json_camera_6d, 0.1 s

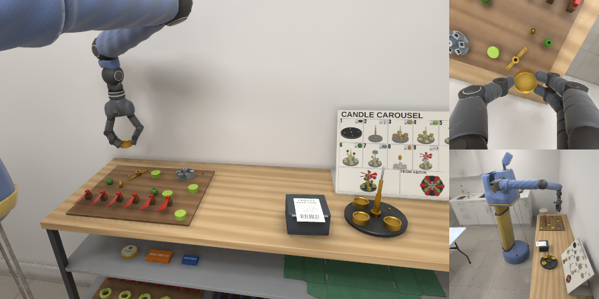R -392 -34 1288, 5 90 43, -100 7 -4, 36, tips 0 -29 175, 15 29 177, -15 29 178. Base. Camera 638, -5 -91 -41
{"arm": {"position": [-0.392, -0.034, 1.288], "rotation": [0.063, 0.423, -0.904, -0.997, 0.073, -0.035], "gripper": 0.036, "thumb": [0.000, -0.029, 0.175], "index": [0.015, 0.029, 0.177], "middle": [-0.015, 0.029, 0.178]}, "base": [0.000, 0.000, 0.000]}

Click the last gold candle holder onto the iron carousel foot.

{"arm": {"position": [-0.340, -0.051, 1.265], "rotation": [0.146, 0.406, -0.902, -0.988, 0.105, -0.113], "gripper": 0.021, "thumb": [0.000, 0.000, 0.164], "index": [0.015, 0.005, 0.169], "middle": [-0.015, 0.004, 0.170]}, "base": [0.000, 0.000, 0.001]}
